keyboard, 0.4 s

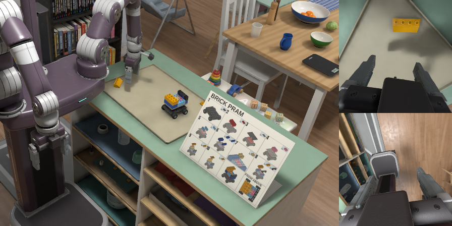R -280 1015 1007, 0 100 0, -71 0 -71, 94. L -56 1198 1802, 1 100 -1, 33 1 94, 88. Base. Camera 1283, 7 61 79, 99 -11 0

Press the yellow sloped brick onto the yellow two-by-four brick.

R> a1 w1 L> a58 f22 w30 q8
